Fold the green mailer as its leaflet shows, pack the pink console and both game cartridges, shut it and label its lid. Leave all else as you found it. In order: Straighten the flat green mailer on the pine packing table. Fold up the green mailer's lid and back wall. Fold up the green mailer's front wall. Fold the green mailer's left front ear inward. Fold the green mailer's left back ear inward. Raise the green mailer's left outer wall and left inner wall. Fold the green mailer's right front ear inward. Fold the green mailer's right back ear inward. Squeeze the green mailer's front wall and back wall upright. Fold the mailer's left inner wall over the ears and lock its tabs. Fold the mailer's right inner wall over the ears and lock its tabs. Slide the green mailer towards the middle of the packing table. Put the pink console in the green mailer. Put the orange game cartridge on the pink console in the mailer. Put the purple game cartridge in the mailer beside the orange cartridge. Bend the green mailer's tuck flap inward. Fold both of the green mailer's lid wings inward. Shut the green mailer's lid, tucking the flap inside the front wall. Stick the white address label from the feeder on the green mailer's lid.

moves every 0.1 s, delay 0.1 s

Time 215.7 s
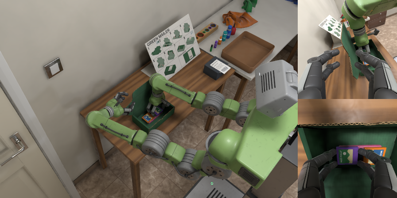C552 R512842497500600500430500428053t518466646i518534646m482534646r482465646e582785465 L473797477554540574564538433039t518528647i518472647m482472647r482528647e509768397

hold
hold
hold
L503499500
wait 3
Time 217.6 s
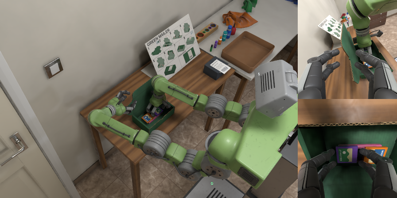C552 R512842497492599508430501428061t518461646i518538646m482538647r482461646e586787462 L476797481554540574563538433039t518528647i518472647m482472647r482528647e510770398

R505497497514500515500e516504490 L519499516502502503500e508516507
R505502497514499515500 L510500507507505507500
R504503497511499512500 L504501500510507510500
R502502498506500506500 L503501498510508512500
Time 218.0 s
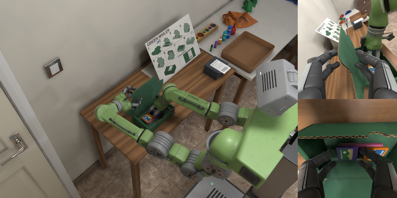C552 R513841496472592527431500428062t518461646i518539646m482539647r482461646e600793454 L482797486555539574557547433039t518528647i518472647m482472647r482528647e514777400

L503500498510508512500
Ri500501501 L502500499510508512500
Ri500502501 L503500498510507512500
L505500497509506512500
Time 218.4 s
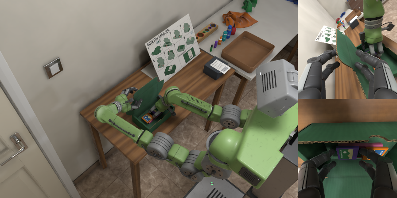C552 R512841496469590530431500428061t518461646i518538646m482539647r482461646e604795452 L483798486556538573540565435040t518528647i518472647m482472647r482528647e514779400

Ri500502501 L506500495508505511500
R502502500i500502501 L505501495508505511500
L505501496509504512500
L505501496509504512500r500498500
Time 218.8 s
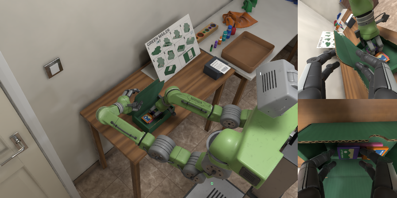C552 R512841496469590530431500428062t518461646i518539647m482539647r482461646e604795452 L485798484555539574523578442042t518528647i518470647m482472647r482529647e516782399

L505502496509505512500i500503499
L504503496509505512500i500504499
L504505496509505512500r500497499
L504505496510505512500i500505499
